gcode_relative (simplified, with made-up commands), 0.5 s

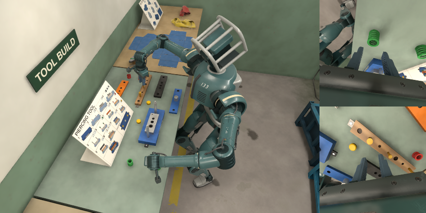R 398 -298 140, 1 0 -100, 34 -94 0, 29. L 464 280 71, -18 -44 -88, 92 -38 0, 47. Base. Camera 599 821 1122, -19 -65 -74, -96 29 -2

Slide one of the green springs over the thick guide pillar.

T2 G91 G1 X-3.1 Y1.2 Z-29.9 A0.2 B0.1 C0.0 S46.5
